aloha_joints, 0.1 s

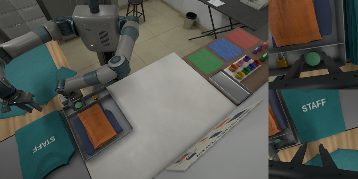R joints 91 49 -77 91 -89 104 -144, 644 -343 969, 0 0 -100, 13 -99 0, 46. L joints 97 -5 -108 83 -80 73 -63, 558 -146 827, 0 0 -100, 53 -85 0, 68. Torso joints 624. Base. Camera 965 236 1715, -52 2 -85, 2 100 1
[1.696, -0.080, -1.880, 1.446, -1.402, 1.273, -1.100, 0.53, 1.586, 0.848, -1.343, 1.594, -1.557, 1.807, -2.520, 0.36, 0.624, 0.000, 0.000, 0.000]

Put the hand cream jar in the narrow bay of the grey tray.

[1.735, -0.073, -1.848, 1.453, -1.370, 1.307, -1.104, 0.53, 1.586, 0.849, -1.342, 1.594, -1.557, 1.807, -2.519, 0.36, 0.624, 0.000, 0.000, -0.001]
